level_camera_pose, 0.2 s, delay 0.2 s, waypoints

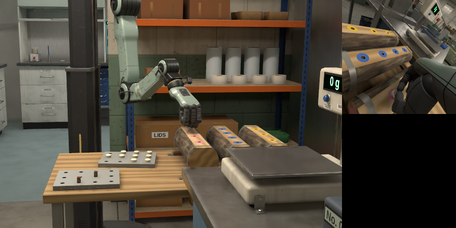R 76 377 1716, 0 100 0, 55 0 -83, 0, tips 23 46 128, 25 66 130, 8 52 88, -13 49 78. Base. Camera 1302, 0 18 98, 100 -1 0
R519594679500600500555500417000t500500500i500500500m500500500r500500500 B500500500

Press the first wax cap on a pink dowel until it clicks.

R519599679500600500556500417000t500500501i500501501m500500502r500500502 B499500500
